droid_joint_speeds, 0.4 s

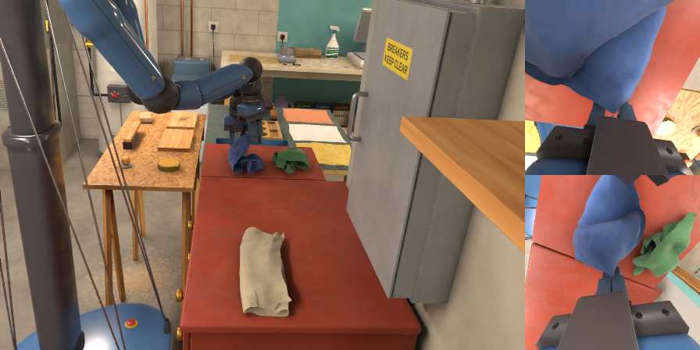R joints -41 30 73 -5 -97 -90, 513 135 1027, 14 0 -99, 76 64 11, 6. L joints 12 4 94 0 -98 -103, 456 294 935, 0 0 -100, -100 1 0, 24. Torso joints 844. Base. Camera 418 -1292 1530, 8 91 -40, 100 -6 6

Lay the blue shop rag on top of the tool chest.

[0.00, 0.00, 0.00, 0.00, 0.00, 0.00, 0.94, 0.00, -0.01, 0.01, 0.00, -0.01, 0.00, 0.85, 0.000, 0.000, 0.000, 0.000]
